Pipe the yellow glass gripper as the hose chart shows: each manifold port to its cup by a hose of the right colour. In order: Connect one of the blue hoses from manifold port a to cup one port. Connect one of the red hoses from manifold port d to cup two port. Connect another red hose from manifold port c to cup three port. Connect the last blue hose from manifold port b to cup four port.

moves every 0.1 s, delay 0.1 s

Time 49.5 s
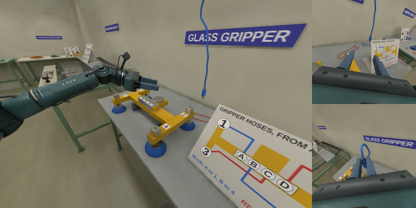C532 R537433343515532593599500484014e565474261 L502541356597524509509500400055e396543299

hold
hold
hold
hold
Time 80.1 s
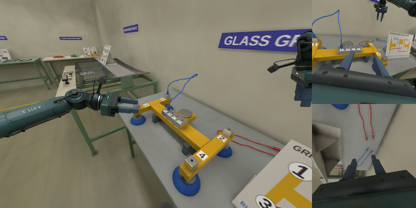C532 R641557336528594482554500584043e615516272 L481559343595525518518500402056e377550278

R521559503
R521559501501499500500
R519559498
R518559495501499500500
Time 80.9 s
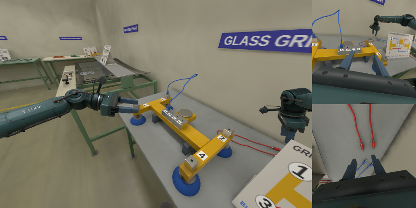C532 R657606333528595483552500585043e620537273 L481559343595525518518500402056e377550278

R509530494
R504516497
hold
R500500500
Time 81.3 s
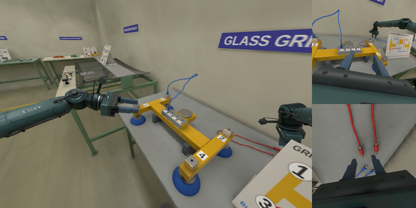C532 R660617331528595483552500585043e620542273 L481559343595525518518500402056e377550278

hold
R500501500500499500497
R499505499500494500500
R499510498500489500500
R499512498500486500500
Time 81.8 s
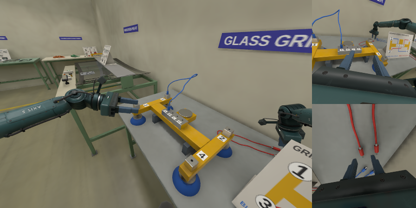C532 R660618331529595485547500588040e622542271 L481559343595525518518500402056e377550278

R498513498500485500500
R498512497500485500500e508507487 Le500499500
R499513497500487500500
R500514498501492500500
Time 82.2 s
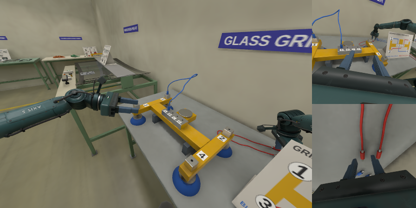C532 R659623330531595491528500596040e625544267 L481559343595525518518500402056e377550278

R499515500
R499514500500499500500
R500511500
R501508500
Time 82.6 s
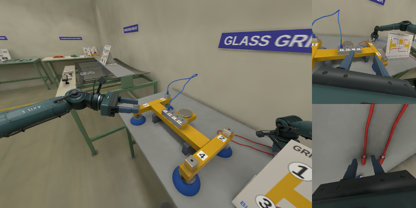C532 R659629329532595493523500597040e624546267 L481559343595525518518500402056e377550278

R500506500500500500460
hold
hold
hold
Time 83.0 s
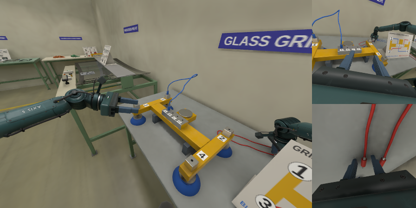C532 R660630330532594493523500597040e624547268 L481559343595525518518500402056e377550278

hold
hold
R500505501
hold
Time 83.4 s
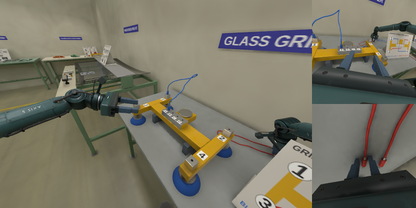C532 R659630330532595493523500597017e624547268 L481559343595525518518500402056e377550278

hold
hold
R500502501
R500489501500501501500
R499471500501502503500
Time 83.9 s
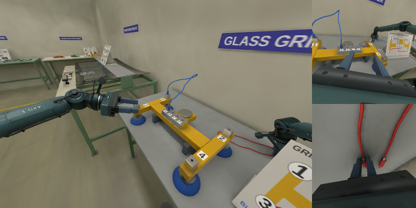C532 R659630330532595492523500597014e624546268 L481559343595525518518500402056e377550278

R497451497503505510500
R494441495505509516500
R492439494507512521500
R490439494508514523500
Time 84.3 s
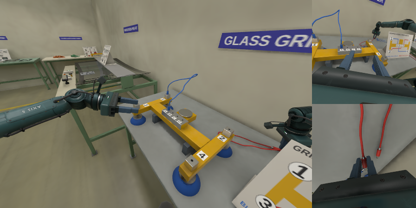C532 R657610328515599496532499595017e628539259 L481559343595525518518500402056e377549278

R490440494510515525500
R490440496512515525500
R492444498513516523500
R493446500514516522500
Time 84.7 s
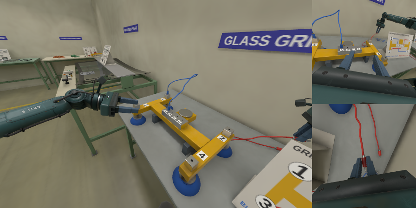C532 R653585327482598512552499586014e631536251 L481559343595525518518500402056e377550278

R494450502515517521500e505495480
R495453504516518519500
R496454505517518518500
R497455505518518517500
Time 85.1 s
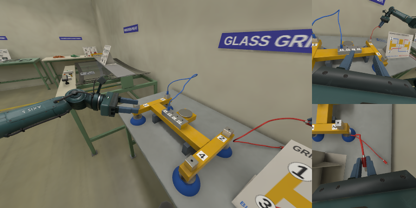C532 R651565328462584540572500570014e633535242 L481559343595525518518500402056e377550278

R498457505519517515500
R499461505518516512500
R500468504515513509500
R500476503511509507500
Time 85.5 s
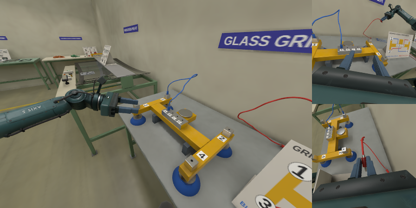C532 R650548330460562568586500550014e635539231 L481559343595525518518500402056e377550278

R500487502506505504500
hold
R500500500501500500500
hold
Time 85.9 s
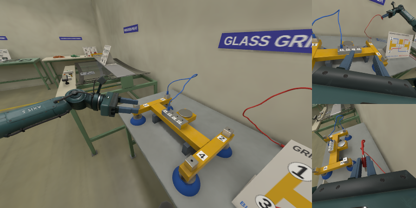C532 R650543331462554575589501545014e635540229 L481559343595525518518500402056e377550278

hold
hold
hold
hold
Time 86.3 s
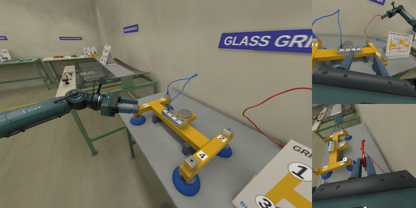C532 R650544331462554575589500545014e635540229 L481559343595525518518500402056e377550278

hold
hold
hold
hold
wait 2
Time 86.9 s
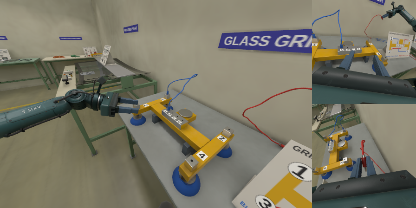C532 R650544331462554575589500545014e635540229 L481559343595525518518500402056e377550278

hold
hold
R497494499
R494488497
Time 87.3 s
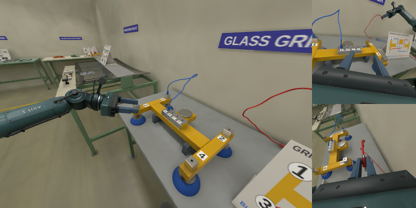C532 R650543331462554575589500545014e635540229 L481559343595525518518500402056e377550278

R491481495
R490477493
R489475493501500500500
R488475494
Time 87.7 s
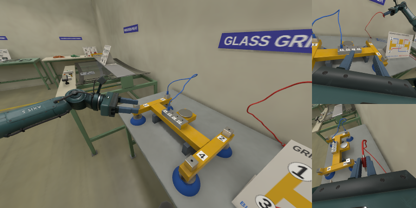C532 R646534328462554575589500545014e635540228 L481559343595525518518500402056e377550278

R488475494
R489476494501500501500
R489476493
R489476493
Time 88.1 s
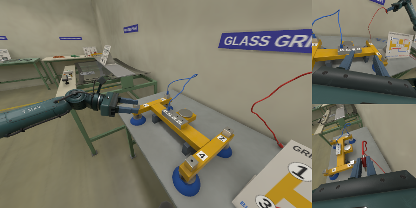C532 R641524326462553576589500545014e635538229 L481559343595525518518500402056e377550278

R488475494
R488475494501500500500
R488476494
R489476493
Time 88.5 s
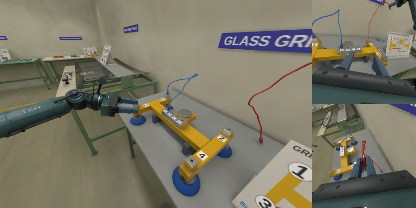C532 R636514323462552576590500545014e634536231 L481559343595525518518500402056e377550278

R489476493
R489475494501500500500
R489475494e498489504
R488476494501500501500e498488503
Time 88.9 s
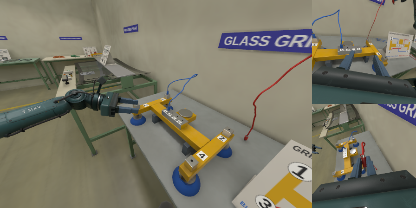C532 R632503321462552577590500545014e634532233 L481559343595525518518500402056e377550278

R488475493
R488476494
R489476494501500500500
R489476494
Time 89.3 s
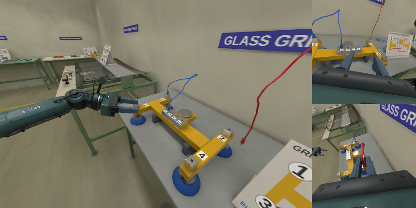C532 R627493318462551577590500544014e633527235 L481559343595525518518500402056e377550278

R489475493
R488475494
R488476494501500501500
R489476494
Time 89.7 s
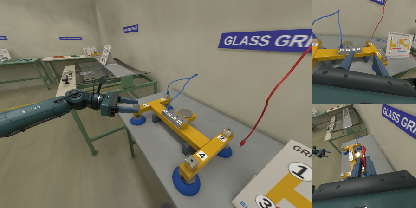C532 R622483315461550578590500544014e631521238 L481559343595525518518500402056e377550278

R489476494
R488475494501500500500
R488475494501500500500
R489475494
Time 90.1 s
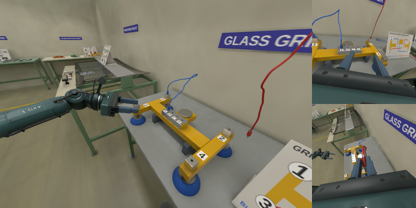C532 R617472313461549578590500544014e628514241 L481559343595525518518500402056e377550278

R489476494
R488476494501500500500e490480501
R488476494
R488475493501500501500
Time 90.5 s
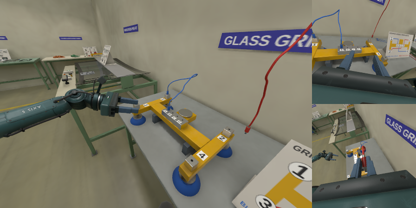C532 R612462310461548578590500544014e624506242 L481559343595525518518500402056e377549278

R488475494501500501500
R489476494
R489477495501500500500
R490479495
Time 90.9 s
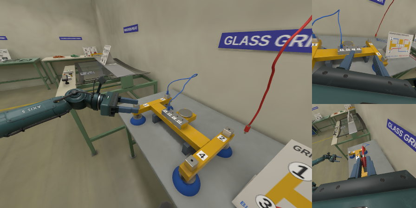C532 R608452308461547579590500545014e618497244 L481559343595525518518500402056e377549278

R492483496
R493487497 L501501500500501500500
R492493500 L508507499500505500500
R489497503 L514512498500509499500
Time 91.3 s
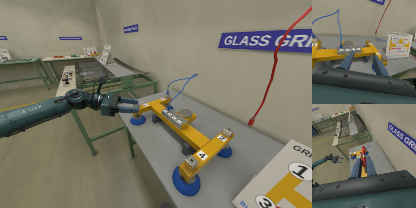C532 R604446306461547579590500544014e613492244 L482560343596525515516500401056e378550279

R484499505 L511510498500507499500
R480499505501500501500 L504504499
R478497504
R477497505
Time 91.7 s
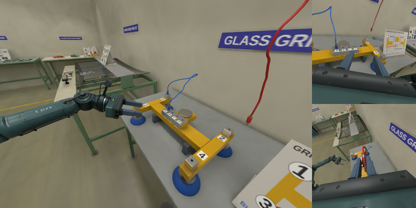C532 R597446308461546579590500544014e614493245 L485563342597524509509500400056e380552282

R474497507
R474498507
R483499504
R494500501 L500500500
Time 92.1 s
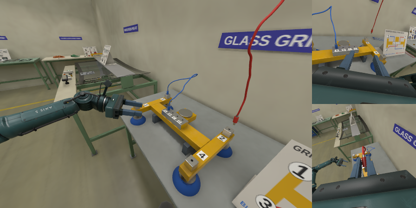C532 R587445311461546579590500544014e612492247 L485563342597524509509500400056e380552282

hold
hold
hold
R483498504500501500500
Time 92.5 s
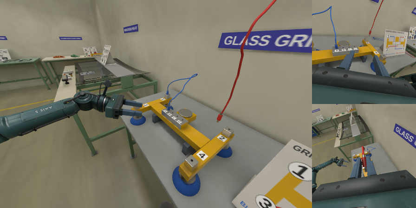C532 R587445311460546579590500544014e612492247 L485563342597524509510500400056e380552282

R467497508501501500500
R456496511
R457496511e489490505
R457496510501501501500
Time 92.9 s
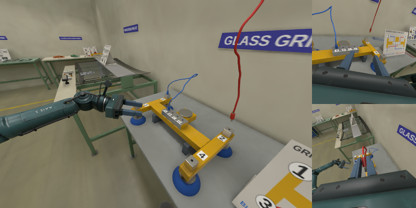C532 R572444315461546580590500544014e608489249 L485563342597524509510500400056e380552282

R457495510
R457496510
R459496510
R463496509
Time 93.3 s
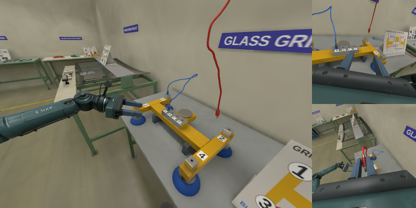C532 R554442319462545581590500543014e601484253 L485563342597524509510500400056e380552282

R467497508501501500500
R472498507
R476498506
R480498505500500501500
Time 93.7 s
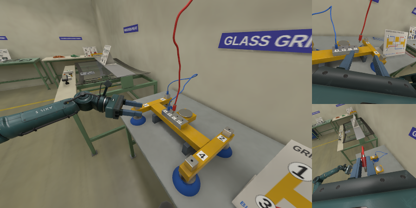C532 R542441322463544581591500542014e595481255 L485563342597524509510500400056e380552282

R481498505
R481498505
R483498504501500500500
R490499502
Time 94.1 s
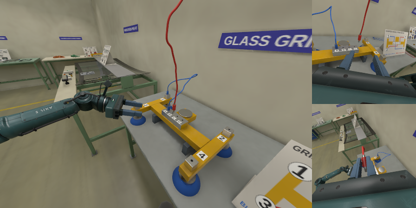C532 R534440324463544582591500542014e589479257 L485563342597524509510500400056e380552282

hold
R500500500
hold
hold
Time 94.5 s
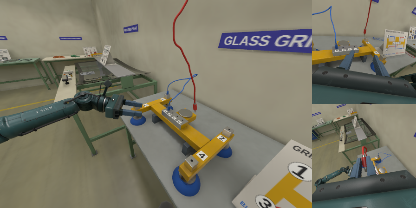C532 R533440324463544582591500542014e589479257 L485563342597524509510500400056e380552282

hold
hold
hold
hold
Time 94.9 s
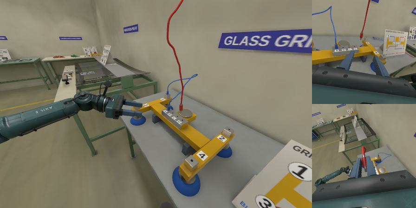C532 R533440324463544582591500542014e589479257 L485563342597524509510500400056e380552282

hold
hold
hold
hold
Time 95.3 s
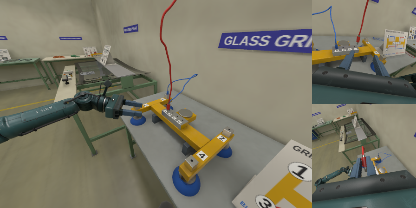C532 R533440324463544582591500542014e589479257 L485563342597524509510500400056e380552282

hold
hold
hold
hold
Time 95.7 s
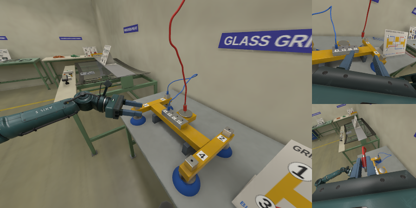C532 R533440324463544582591500542014e589479257 L485563342597524509510500400056e380552282

hold
hold
hold
hold
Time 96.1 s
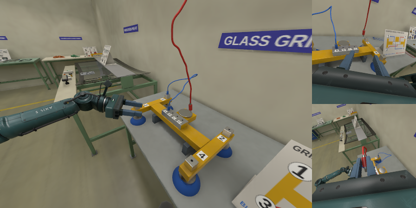C532 R533440324463544582591500542014e589479257 L485563342597524509510500400056e380552282

hold
hold
hold
hold
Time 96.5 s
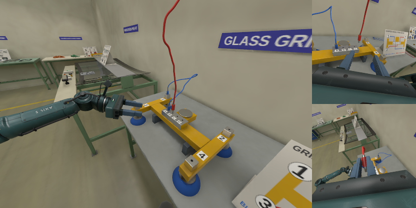C532 R533440324463544582591500542014e589479257 L485563342597524509510500400056e380552282

hold
hold
hold
hold
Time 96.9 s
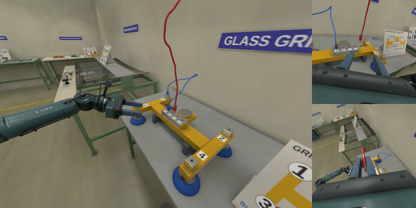C532 R533440324463544582591500542014e589479257 L485563342597524509510500400056e380552282

hold
hold
hold
hold
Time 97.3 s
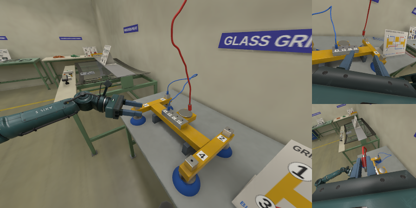C532 R533440324463544582591500542014e589479257 L485563342597524509510500400056e380552282

hold
hold
hold
hold
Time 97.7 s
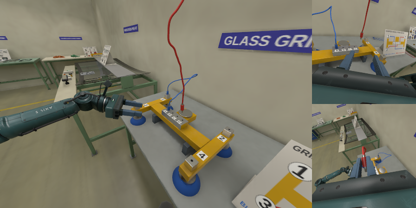C532 R533440324463544582591500542014e589479257 L485563342597524509510500400056e380552282

hold
hold
hold
hold
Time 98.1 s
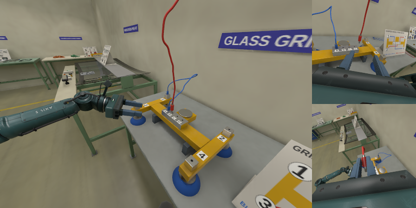C532 R533440324463544582591500542014e589479257 L485563342597524509510500400056e380552282

hold
hold
hold
hold
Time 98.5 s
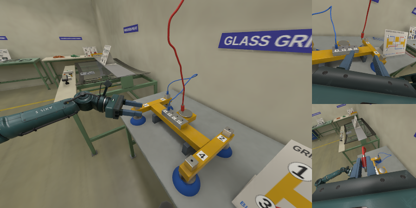C532 R533440324463544582591500542014e589479257 L485563342597524509510500400056e380552282

hold
hold
hold
hold
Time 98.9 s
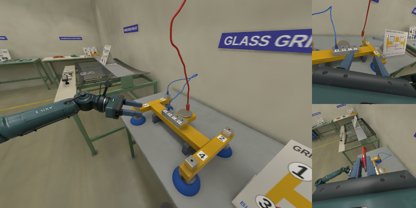C532 R533440324463544582591500542014e589479257 L485563342597524509510500400056e380552282

hold
hold
hold
hold
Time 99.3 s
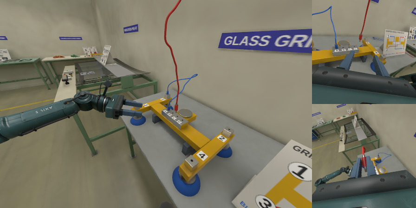C532 R533440324463544582591500542014e589479257 L485563342597524509510500400056e380552282

hold
hold
hold
hold
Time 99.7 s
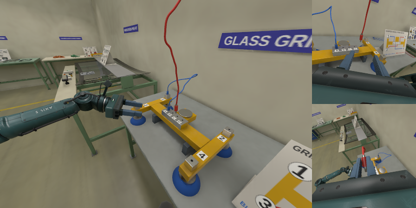C532 R533440324463544582591500542014e589479257 L485563342597524509510500400056e380552282

hold
hold
hold
hold
